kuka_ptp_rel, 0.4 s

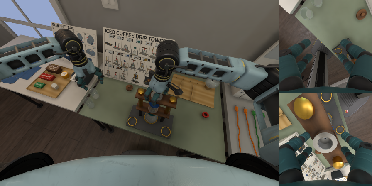R joints 76 36 -79 118 -99 98 125, 381 -78 1063, 0 0 -100, -72 69 0, 64, tips 18 -40 131, 19 40 131, -19 45 131, -19 -40 131. L joints 89 57 -94 107 -92 86 -10, 464 239 1052, 0 0 -100, 50 -87 0, 62, tips 19 39 131, 19 -39 131, -19 -39 131, -19 39 131. Torso joints 812. Base. Head 0 58. Camera 123 1 1497, 53 0 -85, 0 -100 0

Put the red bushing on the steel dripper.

R: PTP_REL {A1 2.41, A2 7.67, A3 4.43, A4 0.50, A5 4.92, A6 2.82, A7 -6.86}
R: GRIP(67.4)
R: SET_middle({middle_x 0.0, middle_y -6.4, middle_z 0.2})
L: PTP_REL {A1 0.01, A2 -0.10, A3 0.00, A4 -0.03, A5 0.00, A6 0.04, A7 0.07}
L: GRIP(62.7)
